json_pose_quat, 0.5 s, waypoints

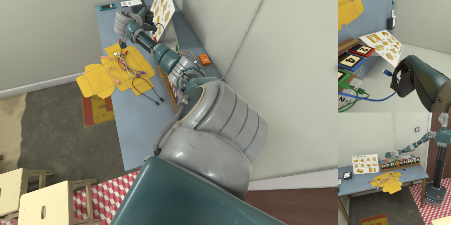R 473 -689 1083, -56 -65 -51, 75 -66 0, 0, tips 17 38 107, 19 51 108, 7 45 63, -10 43 56, -22 42 51. Base. Head -63 62. Camera 83 -64 1563, 21 -41 -88, -89 -46 0
{"arm": {"position": [0.473, -0.689, 1.083], "rotation": [0.205, 0.791, 0.360, -0.450], "gripper": 0.000, "thumb": [0.017, 0.038, 0.107], "index": [0.019, 0.051, 0.108], "middle": [0.007, 0.045, 0.063], "ring": [-0.010, 0.043, 0.056], "little": [-0.022, 0.042, 0.051]}, "base": [0.000, 0.000, 0.000], "head": [-1.097, 1.081]}

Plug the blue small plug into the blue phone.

{"arm": {"position": [0.469, -0.707, 1.054], "rotation": [0.221, 0.756, 0.318, -0.528], "thumb": [0.019, 0.049, 0.101], "index": [0.021, 0.041, 0.101], "ring": [-0.010, 0.044, 0.055], "little": [-0.022, 0.042, 0.052]}}
